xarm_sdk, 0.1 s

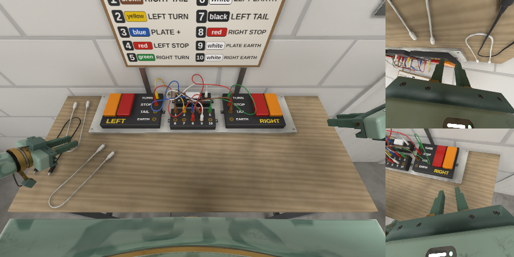R 387 -403 211, 56 24 -79, 42 -91 1, 26. L 392 425 75, 71 -41 -57, 51 86 1, 26. Base. Head 0 57. Camera 107 0 605, 54 0 -84, 0 -100 0
right.set_servo_cartesian([387.4, -403.4, 211.1, 179.2, -37.5, 25.0])
right.set_gripper_position(198)
left.set_servo_cartesian([391.9, 425.1, 74.7, 179.0, 55.0, 148.4])
left.set_gripper_position(201)
base.move(0.0, 0.0, 0.0)
head.move(0.1, 57.3)

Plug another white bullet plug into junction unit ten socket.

right.set_servo_cartesian([387.4, -403.5, 211.0, 179.2, -37.5, 25.0])
left.set_servo_cartesian([393.3, 387.3, 85.2, 179.3, 54.0, 146.6])
base.move(0.0, -0.2, 0.0)
